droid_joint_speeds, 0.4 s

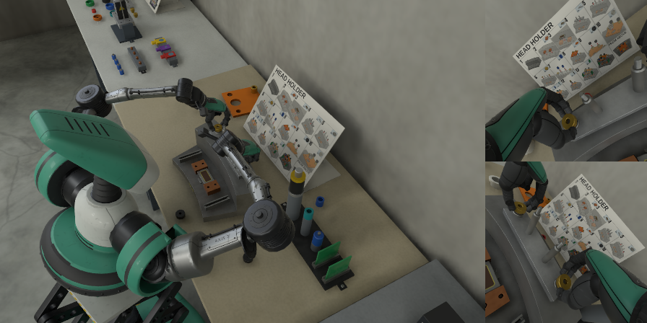R joints 144 43 -115 119 80 -64 70, 526 -81 164, 0 -1 -100, 99 14 0, 24, tips 15 29 124, 24 67 126, 6 69 125, -10 40 62, -21 39 56. L joints 110 46 -81 102 72 -73 41, 601 114 165, 0 0 -100, -96 29 0, 24, tips 17 -27 124, 24 -65 125, 6 -66 124, -10 -40 61, -21 -40 55. Torso joints 143. Base. Camera -130 -701 1168, 49 46 -74, 68 -73 -1

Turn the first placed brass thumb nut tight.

[0.01, -0.80, -0.05, -0.55, 0.48, -1.05, 1.83, 0.90, 0.000, 0.008, -0.001, 0.000, -0.005, -0.001, 0.001, -0.004, -0.002, 0.001, 0.001, -0.010, -0.002, 0.000, -0.007, -0.26, -0.21, 0.36, -0.81, 1.27, -0.17, -2.79, 0.91, -0.004, -0.001, 0.000, 0.001, 0.005, 0.000, -0.002, 0.004, 0.002, 0.000, -0.002, -0.008, -0.002, -0.002, -0.007, 0.000, 0.000, 0.000, 0.000]
